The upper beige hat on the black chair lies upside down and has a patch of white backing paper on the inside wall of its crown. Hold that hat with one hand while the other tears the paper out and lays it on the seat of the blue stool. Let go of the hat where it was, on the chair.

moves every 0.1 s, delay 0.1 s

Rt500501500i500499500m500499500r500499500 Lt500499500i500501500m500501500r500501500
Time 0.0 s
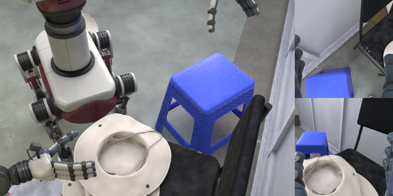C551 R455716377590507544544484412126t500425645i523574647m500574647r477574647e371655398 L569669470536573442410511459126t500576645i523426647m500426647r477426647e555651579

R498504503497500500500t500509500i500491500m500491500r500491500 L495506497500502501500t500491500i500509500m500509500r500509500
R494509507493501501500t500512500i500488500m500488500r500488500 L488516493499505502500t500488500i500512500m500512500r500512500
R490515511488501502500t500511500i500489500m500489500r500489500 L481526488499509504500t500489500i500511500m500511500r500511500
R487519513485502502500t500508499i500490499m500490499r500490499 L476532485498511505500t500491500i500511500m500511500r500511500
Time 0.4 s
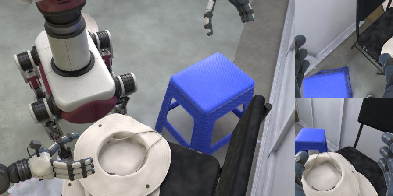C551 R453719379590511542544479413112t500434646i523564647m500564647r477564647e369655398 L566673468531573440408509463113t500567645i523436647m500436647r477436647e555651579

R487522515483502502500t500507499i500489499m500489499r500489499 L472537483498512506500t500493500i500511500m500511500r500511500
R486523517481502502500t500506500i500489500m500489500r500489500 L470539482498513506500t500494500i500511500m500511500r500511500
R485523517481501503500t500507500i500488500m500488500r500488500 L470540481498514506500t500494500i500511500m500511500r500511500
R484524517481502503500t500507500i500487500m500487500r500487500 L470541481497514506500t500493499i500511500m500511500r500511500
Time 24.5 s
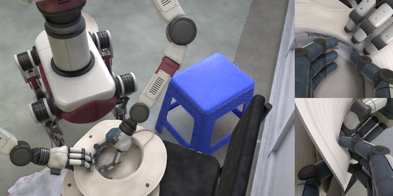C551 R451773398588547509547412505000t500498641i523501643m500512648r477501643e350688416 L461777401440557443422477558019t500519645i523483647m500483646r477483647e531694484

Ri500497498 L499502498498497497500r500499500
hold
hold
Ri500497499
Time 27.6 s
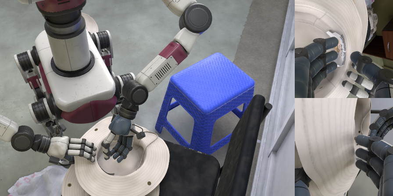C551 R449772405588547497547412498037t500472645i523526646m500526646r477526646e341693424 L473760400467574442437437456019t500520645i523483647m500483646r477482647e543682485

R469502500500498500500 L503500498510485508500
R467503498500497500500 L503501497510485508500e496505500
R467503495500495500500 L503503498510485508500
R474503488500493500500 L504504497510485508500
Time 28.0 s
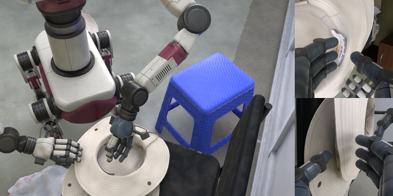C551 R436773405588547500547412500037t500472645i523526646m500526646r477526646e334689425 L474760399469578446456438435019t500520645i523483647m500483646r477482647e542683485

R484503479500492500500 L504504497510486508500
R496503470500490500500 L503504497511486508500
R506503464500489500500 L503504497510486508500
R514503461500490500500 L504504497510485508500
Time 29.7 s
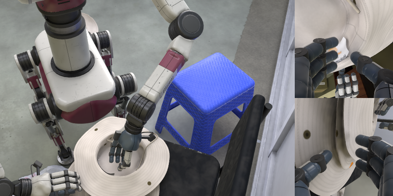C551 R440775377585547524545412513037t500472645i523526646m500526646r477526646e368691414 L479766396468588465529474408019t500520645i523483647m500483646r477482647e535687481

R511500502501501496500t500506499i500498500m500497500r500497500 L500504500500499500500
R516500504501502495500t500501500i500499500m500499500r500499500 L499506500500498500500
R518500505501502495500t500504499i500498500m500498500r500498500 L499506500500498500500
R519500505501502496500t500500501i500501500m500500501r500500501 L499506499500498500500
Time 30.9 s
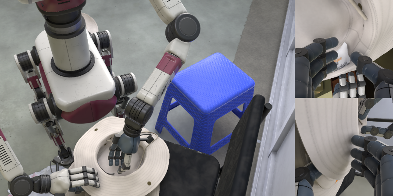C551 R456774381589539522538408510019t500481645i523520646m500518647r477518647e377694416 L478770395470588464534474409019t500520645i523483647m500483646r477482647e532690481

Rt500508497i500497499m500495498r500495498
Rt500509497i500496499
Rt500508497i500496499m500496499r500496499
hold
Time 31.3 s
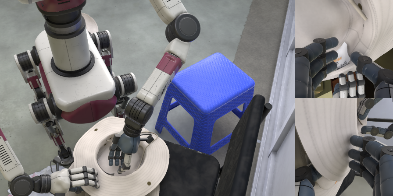C551 R456774381589539522538408510009t500487643i523517646m500514645r477514645e377694416 L478770395469588464534474409019t500520645i523483647m500483646r477482647e532690481

Ri500497499m500497500r500498500
Rr500498500
Rt500502500r500498500
Ri500498500
Rt500503500m500497500 L500501499
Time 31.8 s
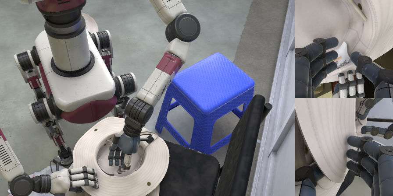C551 R456774381589539522538408510003t500491642i523514645m500512645r477510645e377694416 L478770395470588464534474409019t500520645i523483647m500483646r477482647e532690481

Ri500498500m500497499r500499500 L499502498
Rt500503499i500498500r500498500 L498503497
Rt500503499i500497500m500496499 L498504497
Rr500498500 L498504496
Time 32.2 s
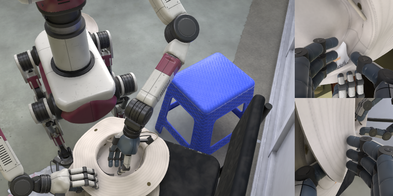C551 R456774381589539522538408510002t500492642i523513645m500511646r477509645e377694416 L478771395469588464534474409019t500520645i523483647m500483646r477482647e531690480

L497503496
Rt500504499i500498499m500496499r500498499 L498502496
Ri500498499 L499501496
Rm500496499 L499500497
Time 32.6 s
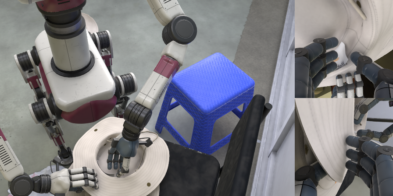C551 R456774381589539522538408510001t500492642i523512645m500511646r477508645e377694416 L477772393470588464534475409019t500520645i523483647m500483646r477482647e529690479

Rr500498500
Ri500498500m500495499
hold
Rt500505498
Ri500497499m500495498r500498499
L498501500
L497502500
L496503500
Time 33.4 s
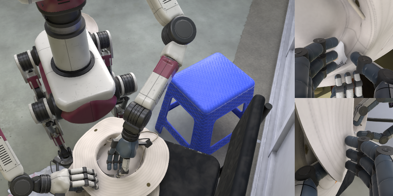C551 R456774381589539522538408510000t500492643i523510645m500510646r477507645e377694416 L477772392470588464534474409019t500519645i523483647m500483646r477482647e529690478

L496503500
L495503500
L495504500
L495504501
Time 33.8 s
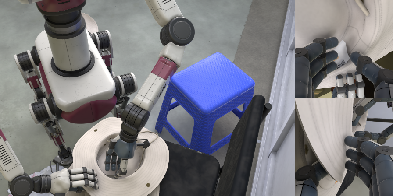C551 R456774381589539522538408510000t500492643i523510645m500510646r477507645e377694416 L475774392470588464534474409019t500519645i523483647m500483646r477482647e527691478

L494503501
L494502501
L495503501
L497503501t500499499
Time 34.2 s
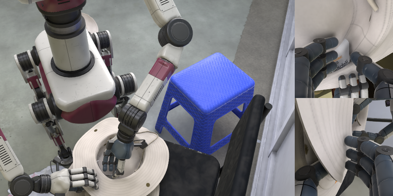C551 R456774381589539522538408510000t500492643i523510645m500510646r477507645e377694416 L472775393469588464534474409019t500519645i523483647m500483646r477482647e526692478

L497502500
hold
hold
Lt500501500
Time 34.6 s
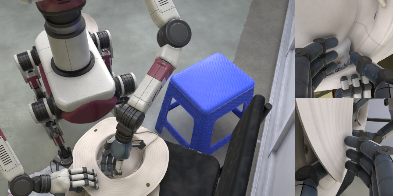C551 R456774381589539522538408510000t500492643i523510645m500510646r477507645e377694416 L471776393469588464534474409018t500519644i523483647m500483646r477482647e525692477

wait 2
L499500500t500501501
L497500499t500497501i500505500m500504501r500505500
L498500498i500506500r500506500
Lt500495500m500505500r500506500
L500499498t500495500i500506500m500507500r500506500
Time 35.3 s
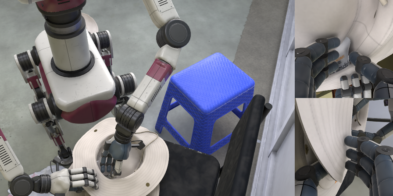C551 R456774381589539522538408510000t500492643i523510645m500510646r477507645e377694416 L471776392470588464534474409013t500517645i523487647m500485647r477486647e524692477

L500499497t500495500i500506500r500506500
L500500497t500495500i500506500m500506500r500507500
L500500498t500495500i500506499m500507499r500507499
L501500498t500495500i500506499m500507499r500507499
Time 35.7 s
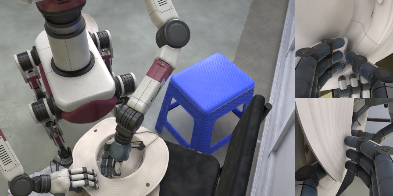C551 R456774381589539522538408510000t500492643i523510645m500510646r477507645e377694416 L471776392469588464534474409001t500511645i523493647m500492647r477492648e524692476

Lt500495500i500506500m500506500r500507499
Lt500494499m500506499
Lt500493499
Lt500493497i500503499m500506497r500504498
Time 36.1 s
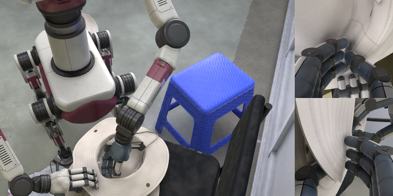C551 R456774381589539522538408510000t500492643i523510645m500510646r477507645e377694416 L471776391469588464534474409000t500509646i523499647m500494648r477498647e524692476

Lt500484492i500507496m500512495r500509496
Lt500476486i500511494m500517492r500513493
Lt500474484i500511494m500519491r500513493
Lt500476486
Li500503499
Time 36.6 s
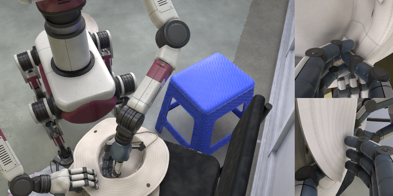C551 R456774381589539522538408510000t500492643i523510645m500510646r477507645e377694416 L471776391470588464534474409000t500505644i523508642m500492649r477503645e524692476

Lt500479487r500509495
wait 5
Rt500511495i500496499m500492497r500495498 L501499501
Rt500518491i500492497m500487495r500491497 L502498504
Rt500518490i500491497r500491496 L503497507
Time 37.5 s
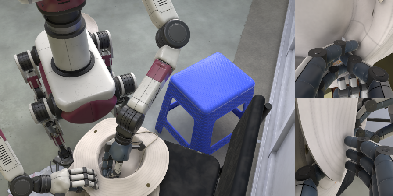C551 R456774381589539522538408510000t500493643i523510645m500510646r477507645e377694416 L471776391469588464534474409000t500503644i523511641m500491649r477503645e524692476

Rt500518490r500491496 L503497509
Rm500485494 L503496512500499500500r500508496
L502494515500498500500t500481488
Rt500518490i500496498 L501492519500498500500
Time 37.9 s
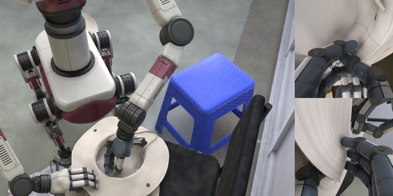C551 R456774381589539522538408510000t500494643i523504643m500511647r477505645e377694416 L472774395470588463534474410000t500499642i523511641m500490650r477510641e528692479

L499491520500498500500t500487492
L498490521500497500500e513503517
L497489522500497500500t500486491m500525489
L495489524500496500500t500484491
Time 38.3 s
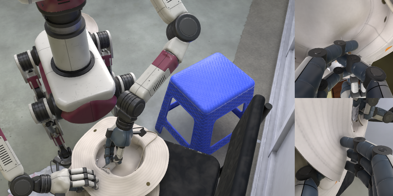C551 R456774381589539522538408510000t500494643i523504643m500512647r477505645e377694416 L472770403471588462538474411000t500498641i523511641m500488651r477512640e534692485

L493487523500496500500
L492487524501496500500t500484490r500499501
L493486525501495500500
L494486526500495500500
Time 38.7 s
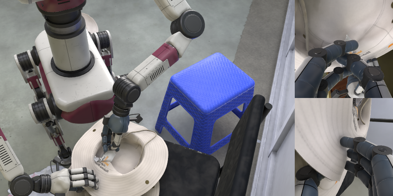C551 R456774381589539523538408510000t500494643i523504643m500512647r477505645e377694417 L470765412474588460543474413000t500497642i523511641m500487651r477512640e538693491

L495486525500495501500
L497486525500494501500
L499487524500494500500
L499489521500495500500e504504515
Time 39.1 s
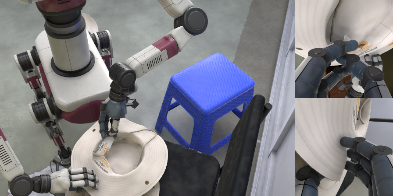C551 R456774381589539522538408510000t500494643i523504643m500512647r477505645e377694416 L468759423477588458550474417000t500497642i523511641m500487651r477511641e541694498

L500491516501496500500e503504512
L500495510e501502506
L500498503500499500500e501500502
hold
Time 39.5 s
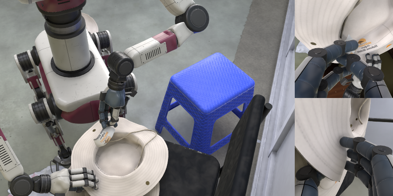C551 R456774381589539522538408510000t500494643i523503643m500512647r477505644e377694416 L468755430479588458555474420000t500496642i523511641m500487651r477511641e543695503

L500501500
hold
hold
hold
L509497509500497499500
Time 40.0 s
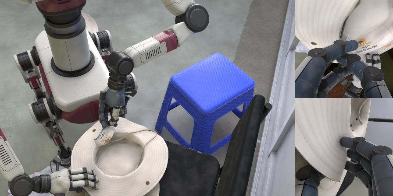C551 R456774381589539522538408510000t500494643i523503643m500512647r477505644e377694417 L468755430479588457555474420000t500497642i523511641m500487651r477511641e543695503

L519493519500494497500
L528490529499491496500
L532489533499489496500
L536489536499488496500
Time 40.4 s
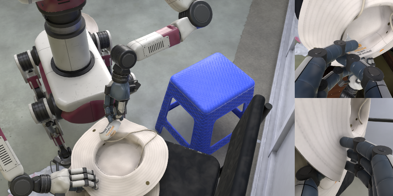C551 R456774381589539522538408510000t500494643i523503643m500512647r477505644e377694417 L475753437486588455560472425000t500496642i523511641m500487651r477511641e547693509

L538490538500487495500
L539494539500487495500e516486542
L538498539499488495500
L538503539499488495500
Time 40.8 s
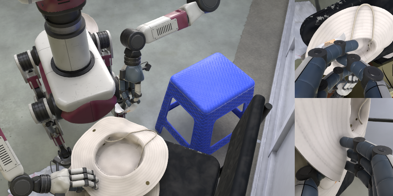C551 R456774381589539522538408510000t500494643i523503643m500512647r477505644e377694417 L490749453499588453570467437000t500496642i523511641m500487651r477511641e555687526

L539506539499488495500
L539509539500488495500
L539510539500488495500
L539510539499488496500
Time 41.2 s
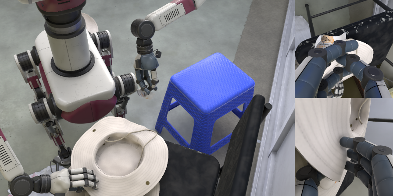C551 R456774381589539522538408510000t500494643i523503643m500512647r477505644e377694416 L507751469513587453577461450000t500496642i523511641m500486651r477511641e560678543

L539510539499488496500
L539510539499488495500
L539510539500488495500
L539510539500488495500
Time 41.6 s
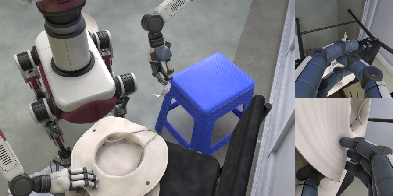C551 R456774381589539522538408510000t500494643i523503643m500512647r477505644e377694416 L524755485527585455582456464000t500496642i523511641m500486651r477511641e563666555

L539510539499488495500
L539511539499489495500
L538512538500489496500
L537515537500489496500
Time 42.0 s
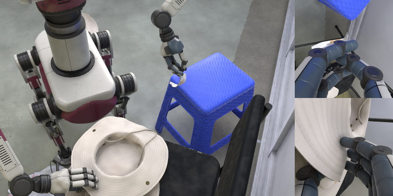C551 R456774381589539522538408510000t500494643i523503643m500512647r477505644e377694416 L540759502539583460584450479000t500496642i523511641m500486651r477511641e563657561

L536519536500489496500
L535525534499490496500
L533529533500491496500e496512503
L531531532500491496500
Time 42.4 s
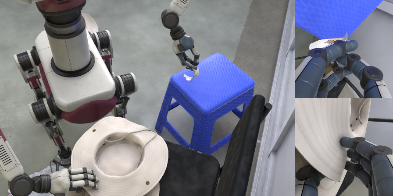C551 R456774381589539522538408510000t500494643i523503643m500512647r477505644e377694416 L556767517549580466583445492000t500496642i523511641m500486651r477511641e563654563

L530532531500491497500
L525530523500493498500e490520510
L519526518500495498500e486520517
L513523517500496498500e486519516
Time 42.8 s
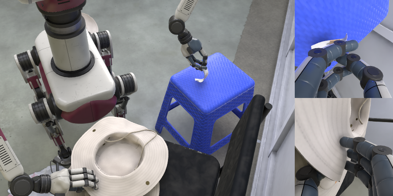C551 R456774381589539522538408510000t500494643i523503643m500512647r477505644e377694416 L568780529556577471581442502000t500496642i523511641m500486651r477511641e560662565

L509521510500497499500e488519509
L504519504
L502515501
L500510500
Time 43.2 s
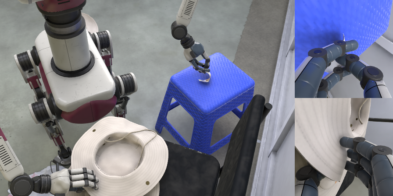C551 R456774381589539522538408510000t500494643i523503643m500512647r477505644e377694417 L572789534559577474580440505000t500495641i523511641m500486651r477511641e555669569

hold
hold
hold
hold
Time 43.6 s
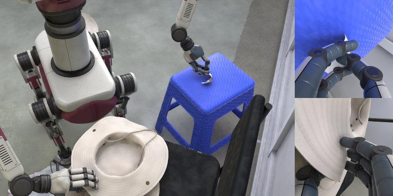C551 R456774381589539522538408510000t500494643i523503643m500512647r477505644e377694417 L572792534559577474580440505000t500496642i523511641m500486651r477511641e554672569

hold
hold
Lt500487491
Lt500496496i500492502m500518491r500492502
Lt500514502i500478505m500501495r500478505
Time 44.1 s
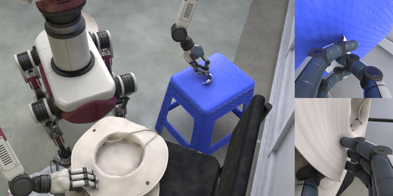C551 R456774381589539522538408510000t500494643i523503643m500512647r477505644e377694417 L572792534559577474580440505000t500495642i523511641m500486651r477511641e554672569

Lt500530503i500466505m500488497r500466505
Lt500531504m500487497
Lt500526502m500485498
Li500488500m500492498r500488500
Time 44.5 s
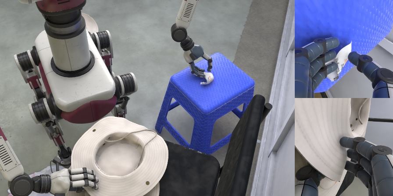C551 R456774381589539522538408510000t500494643i523503643m500512647r477505644e377694417 L572792534559577474580440505025t500520645i523481646m500477648r477481646e554672569

Lt500506499i500493500m500496499r500493500
Lm500499500
hold
hold
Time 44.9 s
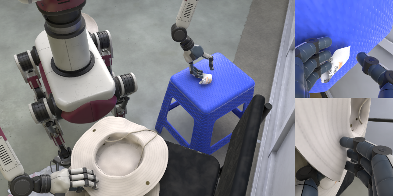C551 R456774381589539522538408510000t500494643i523503643m500512647r477505644e377694417 L572792534559577474580440505040t500529645i523473646m500472646r477473646e554672569

hold
hold
L499499500
L499499501
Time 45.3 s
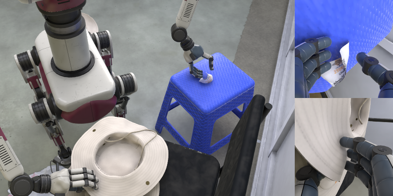C551 R456774381589539522538408510000t500494643i523503643m500512647r477505644e377694417 L572792534559577474580440505039t500529644i523472646m500472646r477472646e554672569

L499498501
L499498501
L498498500
L498498500
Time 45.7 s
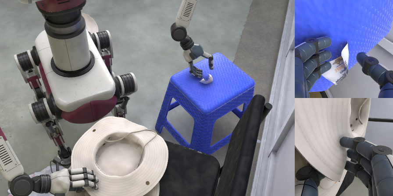C551 R456774381589539522538408510000t500494643i523503643m500512647r477505644e377694417 L572791534559577474580440505039t500529644i523472646m500472646r477472646e555671569

hold
hold
hold
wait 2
L497495502502502499500
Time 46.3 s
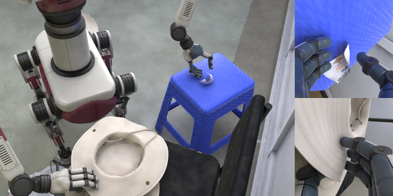C551 R456774381589539522538408510000t500494643i523503643m500512647r477505644e377694417 L571790534559577474580440505039t500529644i523472646m500472646r477472646e555671569

L493490503504503498500
L491485504506505497500
L490484503508506496500
L491485501510507496500
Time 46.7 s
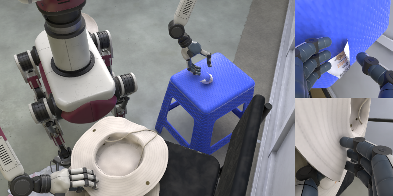C551 R456774381589539522538408510000t500494643i523503643m500512647r477505644e377694417 L569787535559577475579438499039t500529644i523472646m500472646r477472646e556668569

L493488499511509495500
L496492495513510495500
L499495493514510494500
L501496491514511493500
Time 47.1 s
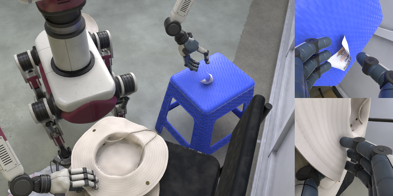C551 R456774381589539522538408510000t500494643i523503643m500512647r477505644e377694417 L566781535562576480573435479039t500529644i523472646m500472646r477472646e557666568

L500497491514511494500
L500497490514511494500e498508498
L501497491515511493500e497509499
L501498491515511493500
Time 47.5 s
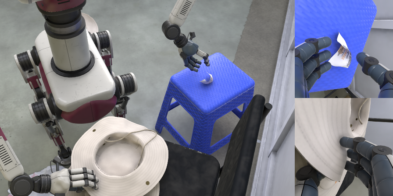C551 R456774381589539522538408510000t500494643i523503643m500512647r477505644e377694417 L566780531566574486562436455039t500529644i523472646m500472646r477472646e557668567

L501498490514512494500
L501498490514512494500
L501497490515511493500
L501497491515511493500
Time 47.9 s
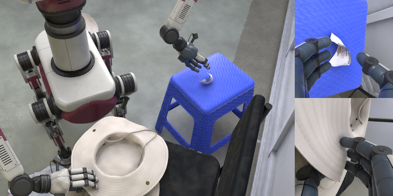C551 R456774381589539522538408510000t500494643i523503643m500512647r477505644e377694417 L567779527570570489547443432039t500529644i523472646m500472646r477472646e556671565

L501497491515511493500
L501498491514511494500
L501499491514511494500
L503501491514511494500
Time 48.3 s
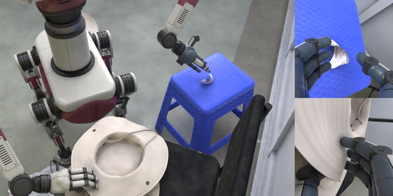C551 R456774381589539522538408510000t500494643i523503643m500512647r477505644e377694417 L567778524575565492529456415039t500529644i523472646m500472646r477472646e555676563

L504504491514511494500
L506507491513511494500
L507510491513510494500e493515495
L508512491512509494500
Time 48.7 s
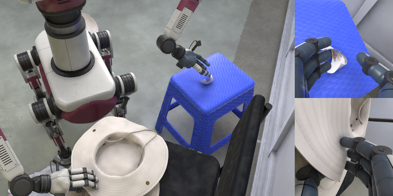C551 R456774381589539522538408510000t500494643i523503643m500512647r477505644e377694417 L569779520580560492512472405039t500529644i523472646m500472646r477472646e554680560

L509512492511508495500
L510509490509507496500
L509508490506505498500
L509506489504503499500
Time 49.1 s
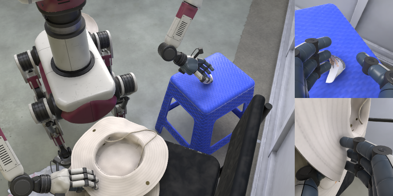C551 R456774381589539522538408510000t500494643i523503643m500512647r477505644e377694417 L573783516583555492498488401039t500529644i523472646m500472646r477472646e552686557

L510504488
L510502487
L510501488
L508498488
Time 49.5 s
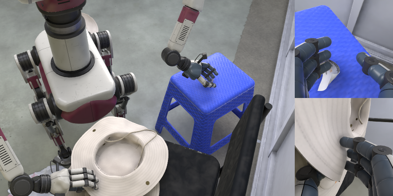C551 R456774381589539522538408510000t500494643i523503643m500512647r477505644e377694417 L577785511583555492496492400039t500529644i523472646m500472646r477472646e552687554

L506495490
L503489492
L500482494
L495477496
